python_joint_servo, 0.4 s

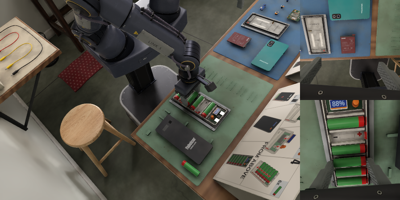R joints -15 47 2 100 -31 44 34, 461 -77 43, 0 0 -100, 13 -99 0, 64. L joints -3 10 -4 101 -21 70 7, 410 279 235, 0 0 -100, 0 -100 0, 110. Torso joints 504. Base. Camera 780 -364 742, -51 20 -84, 63 75 -20
right.servo_j([-0.265, 0.813, 0.042, 1.748, -0.546, 0.763, 0.599])
right.gripper.move(0.064)
left.servo_j([-0.049, 0.171, -0.062, 1.768, -0.362, 1.220, 0.116])
left.gripper.move(0.110)
torso.move(0.504)
base.move(0.000, 0.000, 0.000)

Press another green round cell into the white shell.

right.servo_j([-0.262, 0.843, 0.032, 1.745, -0.556, 0.732, 0.604])
right.gripper.move(0.053)
left.servo_j([-0.049, 0.175, -0.062, 1.764, -0.362, 1.221, 0.116])
